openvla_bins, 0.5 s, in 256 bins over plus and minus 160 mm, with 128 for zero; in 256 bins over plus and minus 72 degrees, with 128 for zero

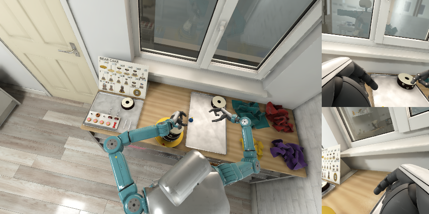R 379 66 1229, -90 31 31, -13 -86 49, 42, tips 15 8 125, 15 85 126, 6 44 74. L 162 86 1097, 73 31 61, 1 89 -46, 31, tips 15 -15 124, 15 -79 125, 6 -44 74. Base. Camera 1263, 7 -49 -87

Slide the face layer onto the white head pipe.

128 128 128 128 128 128 111 128 128 128 128 128 128 128 128 128 128 128 128 128 128 128 83 128 128 128 128 128 128 129 128 128 124 111 131
